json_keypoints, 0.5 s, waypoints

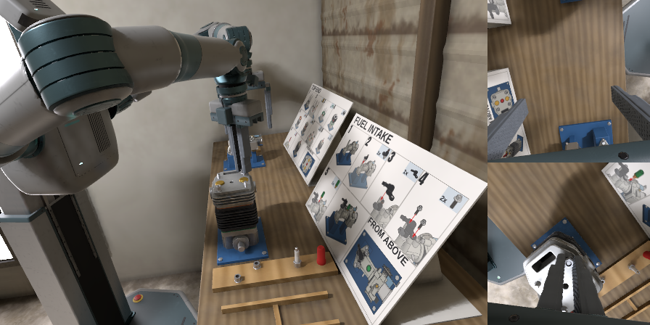R 571 -45 195, 0 1 -100, 84 -55 0, 12. L 547 198 222, 0 -1 -100, -97 -25 0, 126. Base. Camera 730 -701 493, -21 89 -39, 98 18 -13
{"right": {"points": [571.0, -46.0, 314.6, 558.0, -36.2, 194.6, 585.0, -53.8, 194.5]}, "left": {"points": [546.8, 198.6, 342.3, 476.4, 179.9, 222.3, 617.7, 215.9, 222.4]}, "base": [0.0, 0.0, 0.000]}

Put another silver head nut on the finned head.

{"right": {"points": [570.1, -45.9, 314.6, 573.8, -35.3, 194.7, 567.0, -54.6, 194.6]}, "left": {"points": [546.6, 198.5, 342.5, 476.2, 179.9, 222.5, 617.5, 215.8, 222.6]}, "base": [-0.1, 0.0, 0.000]}
